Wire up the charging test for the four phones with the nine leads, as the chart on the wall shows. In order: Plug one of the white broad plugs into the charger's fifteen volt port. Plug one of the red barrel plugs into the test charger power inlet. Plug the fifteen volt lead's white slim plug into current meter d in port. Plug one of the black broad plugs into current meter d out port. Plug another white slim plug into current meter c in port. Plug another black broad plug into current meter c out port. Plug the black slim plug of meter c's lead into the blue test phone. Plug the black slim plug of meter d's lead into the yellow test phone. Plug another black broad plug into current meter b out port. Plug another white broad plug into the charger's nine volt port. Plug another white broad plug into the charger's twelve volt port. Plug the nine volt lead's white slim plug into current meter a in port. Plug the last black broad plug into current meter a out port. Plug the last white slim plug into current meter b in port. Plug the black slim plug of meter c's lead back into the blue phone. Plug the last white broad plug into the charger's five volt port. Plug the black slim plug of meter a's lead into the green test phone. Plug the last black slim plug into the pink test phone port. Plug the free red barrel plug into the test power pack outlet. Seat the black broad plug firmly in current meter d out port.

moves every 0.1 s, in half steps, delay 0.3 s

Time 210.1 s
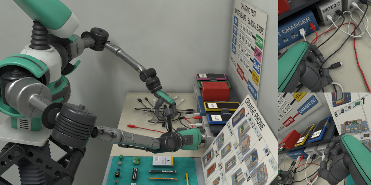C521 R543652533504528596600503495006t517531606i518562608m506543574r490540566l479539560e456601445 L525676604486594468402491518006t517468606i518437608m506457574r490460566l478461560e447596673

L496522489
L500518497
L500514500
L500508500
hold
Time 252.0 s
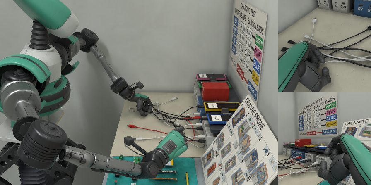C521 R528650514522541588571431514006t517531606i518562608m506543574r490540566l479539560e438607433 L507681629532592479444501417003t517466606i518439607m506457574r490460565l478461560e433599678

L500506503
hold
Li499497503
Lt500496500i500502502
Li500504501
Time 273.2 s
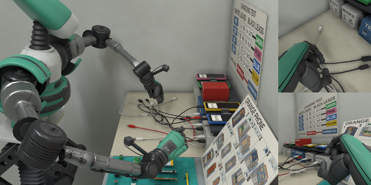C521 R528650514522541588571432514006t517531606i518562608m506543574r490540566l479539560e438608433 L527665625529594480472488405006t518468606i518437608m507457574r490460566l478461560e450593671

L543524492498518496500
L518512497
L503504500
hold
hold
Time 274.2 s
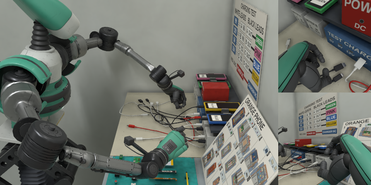C521 R528650514522541588571431514006t517531606i518562608m506543574r490540566l479539560e438608433 L547671621526592470447488416006t518468606i518437608m507457574r490460566l478461560e460594665

L502498501500522500500
hold
hold
hold
L508518491
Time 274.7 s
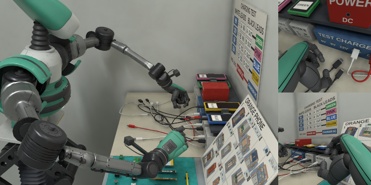C521 R528650514522541588571431514006t517531606i518562608m506543574r490540566l479539560e438608433 L547671622516592464424488436010t518471606i518435608m507457574r490460566l478461560e455594668

L514538483
L510542485
L504534495
L499526502
L499520502
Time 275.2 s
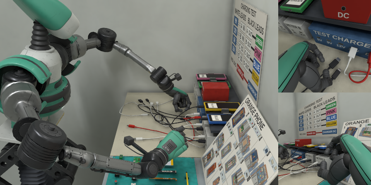C521 R528650514522541588571431514006t517531606i518562608m506543574r490540566l479539560e438608433 L549676619515592464424487436010t518471606i518435608m507457574r490460566l478461560e457596666

L500514500
L500510500
hold
L498506499
Li499498502
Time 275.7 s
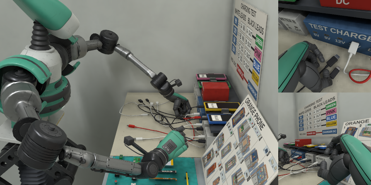C521 R528650514522541588571431514006t517531606i518562608m506543574r490540566l479539560e438608433 L549682619516592464425488435010t518471606i518436607m507457574r490460566l478461560e460598665

Lt500500501
Lt500499501i500500502
L498502499t500498499i500501500e501494498
L498500499500502500500t500495498i500504499m500500498r500500497l501500498e501492498
L498500499503502497500t500499500i500500501m500500501r500501500l501500500
L498500499505500494500r500500501
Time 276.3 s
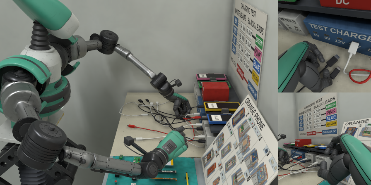C521 R528650514522541588571431514006t517531606i518562608m506543574r490540566l479539560e438608433 L549682620516592464425488435009t518471607i518436607m507457574r490460566l478461560e460598665

L498502499508498491500l500500501
L498506499508500491500
Lt500501500
L500506500501500498500i499498501
L500506500
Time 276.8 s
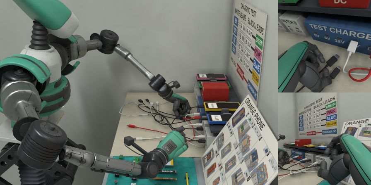C521 R528650514522541588571431514006t517531606i518562608m506543574r490540566l479539560e438607433 L549682619521592468424495435007t518469606i518437608m507457575r490460566l479461560e460598665

hold
hold
hold
Lt500495500i500504501
hold
hold
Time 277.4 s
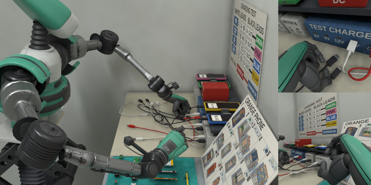C521 R528650514522541588571431514006t517531606i518562608m506543574r490540566l479539560e438607433 L549682619522592469424497435007t518470606i518437607m507457575r490460566l479461560e460598664

Li501505500
Lt500498500i501505500
hold
Lt500498500i500504500
Lt500498500i500504500
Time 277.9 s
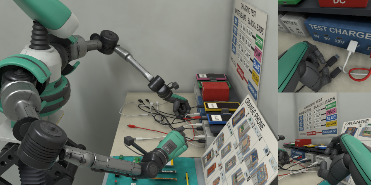C521 R528650514522541588571431514006t517531606i518562608m506543574r490540566l479539560e438607433 L550682619523592469424497435001t518465606i518441608m507457575r490460566l479461560e460598664

Lt499497500i500504500
Lt500502500i500499500
Lt500494497i501506497m500500498r500500498l500500499
Lt502486492i503513492m500500497r500500497l500500497
Lt502480488i504518488m500500497
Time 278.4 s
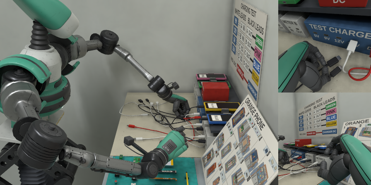C521 R528650514522541588571431514006t517531606i518562608m506543574r490540566l479539560e438607433 L549682619522592469424497435000t518463606i519447608m507457575r490460566l479461560e460598664

Lm500500497r500500497l501499497
Lt503480487i504518487m500500497r500500497l501499498
Lm500500497l501499498
Lt503480487m500500497r500500497l500500498
hold
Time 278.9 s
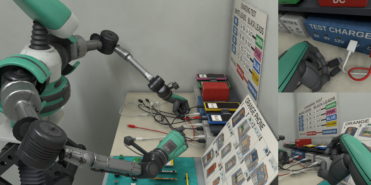C521 R528650514522541588571431514006t517531606i518562608m506543574r490540566l479539560e438607433 L549682619522592469424497435000t518462606i519448607m507457571r490460563l479460557e460598664

Lm500500497r500499497l500500498
hold
Lm500500497r500499498l500499498
L497502500
L494496500m500499498r500499498
L493488502
L493482502m500499499l500499499
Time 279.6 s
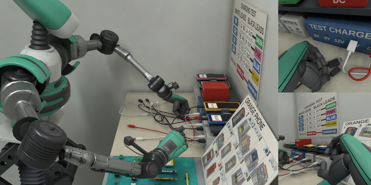C521 R528650514522541588571431514006t517531606i518562608m506543574r490540566l479539560e438607433 L549682619522592469424497435000t518462606i519448608m507457565r490459558l479459553e460598664

L494482500t502485491i503515490m500499498r499499499
Lt501489494i502511493r499499499l500499499
Lt501490495i502510494
Li502510493r500499499
Lm500500501r500499500
